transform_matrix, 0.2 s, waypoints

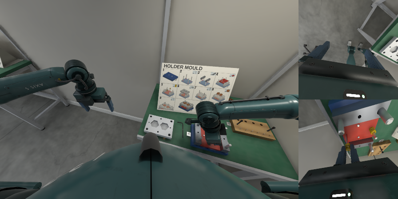R 278 -299 93, -15 -51 -85, 96 -27 -1, 14. L 400 248 161, 0 0 -100, 0 -100 0, 110. Base. Camera 108 1 553, 67 1 -74, 1 -100 0
right matrix: 0.225 0.963 -0.146 0.278 0.819 -0.268 -0.507 -0.299 -0.527 -0.006 -0.850 0.093; gripper: 0.014
left matrix: 1.000 0.000 0.000 0.400 0.000 -1.000 0.000 0.248 0.000 0.000 -1.000 0.161; gripper: 0.110
base: 0.000 0.000 0.000

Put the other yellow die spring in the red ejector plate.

right matrix: 0.222 0.965 -0.142 0.278 0.817 -0.263 -0.512 -0.299 -0.532 -0.002 -0.847 0.086; gripper: 0.000
left matrix: 1.000 0.000 0.000 0.400 0.000 -1.000 0.000 0.247 0.000 0.000 -1.000 0.161
